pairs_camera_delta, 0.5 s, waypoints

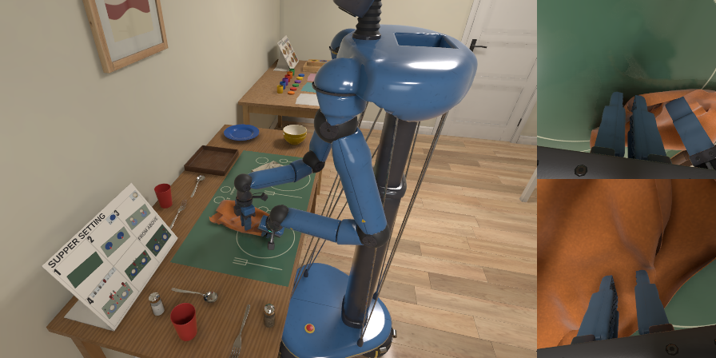R -98 202 1385, 1 83 56, 51 48 -72, 22. L -10 227 1316, -23 43 87, -93 -38 -6, 11. Base. Camera 1719, -1 -83 -56

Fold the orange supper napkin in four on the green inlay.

R: position x=+0 y=+2 z=+3 rotation rx=+0.3 ry=-0.2 rz=+0.3 grip=-13 | L: position x=+0 y=+0 z=+0 grip=-5 | base forward=+0 left=+0 turn_left=+0.0
